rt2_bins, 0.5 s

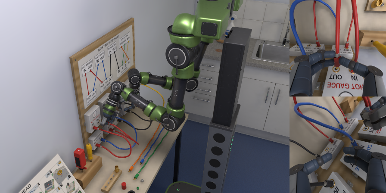R 486 90 1072, 43 46 -78, 47 63 62, 24, tips 0 -21 130, 12 20 130, -12 20 130. L 495 244 1068, 21 -3 -98, 6 100 -2, 7, tips 0 11 126, 12 -13 131, -12 -13 131. Base. Camera -260 1354 2106, 36 -76 -54, -91 -42 -1

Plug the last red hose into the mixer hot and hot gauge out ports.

0 115 113 131 106 117 171 206 128 128 128 128 128 128 128 128 128 125 126 119 134 129 126 255 128 128 128 128 128 128 128 128 128 128 128 128
